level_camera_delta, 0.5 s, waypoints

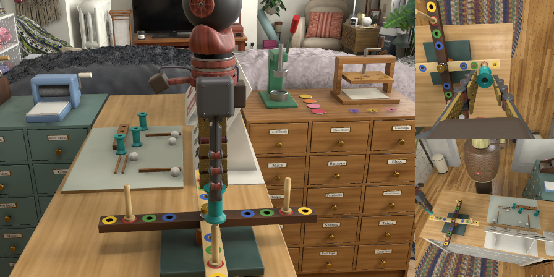R 6 335 662, 0 100 0, 6 0 -100, 32. Base. Camera 574, 0 37 93, 100 1 0

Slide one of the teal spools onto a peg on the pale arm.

R499529501500500500493 B500500500
